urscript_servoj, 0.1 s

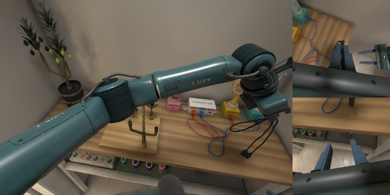R joints -55 29 25 133 -125 38 -25, 283 -327 61, 70 25 -67, 33 -94 0, 42. L joints 77 -18 -70 66 -108 67 -6, 423 -295 273, 6 -63 -77, -99 -10 1, 5. Torso joints 494. Base. Head 8 42. Camera 112 12 579, 73 11 -67, 14 -99 0
servoj([-0.9623, 0.5074, 0.4277, 2.3276, -2.1797, 0.6654, -0.4336]) # right
rq_move(158) # right
servoj([1.3401, -0.3096, -1.2255, 1.1483, -1.8788, 1.1647, -0.1072]) # left
rq_move(243) # left
set_torso([0.494])
set_base([0.000, 0.000, 0.0000])
set_head([0.1434, 0.7347])

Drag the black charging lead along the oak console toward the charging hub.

servoj([1.3061, -0.3185, -1.2309, 1.1279, -1.8857, 1.1068, -0.1501]) # left
